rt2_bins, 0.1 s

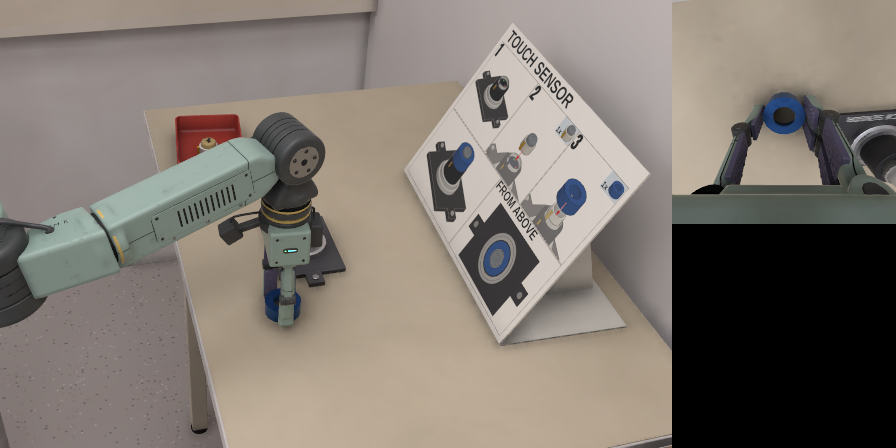R 705 -116 21, 0 0 -100, -26 97 0, 48. Base. Camera 784 -1052 874, -1 79 -61, 100 6 6

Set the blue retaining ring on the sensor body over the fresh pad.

0 128 128 137 128 128 130 173 128 128 128
